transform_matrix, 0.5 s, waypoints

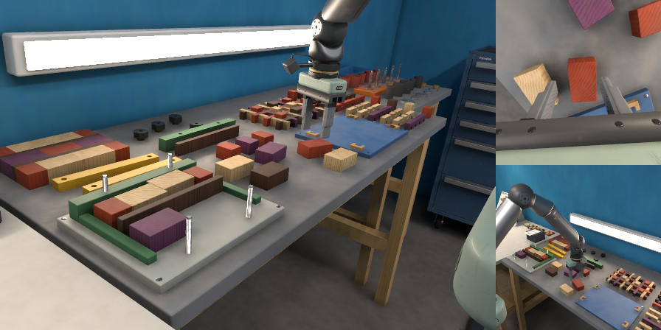R 523 -165 68, 0 1 -100, 93 -36 0, 58. Base. Camera 100 683 351, 54 -75 -38, -79 -60 7
matrix: 0.359 0.934 -0.002 0.523 0.933 -0.359 0.006 -0.165 0.005 -0.004 -1.000 0.068; gripper: 0.058
base: 0.000 0.000 0.000

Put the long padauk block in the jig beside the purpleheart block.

matrix: 0.368 0.930 0.000 0.525 0.930 -0.368 -0.005 -0.180 -0.004 0.001 -1.000 0.063
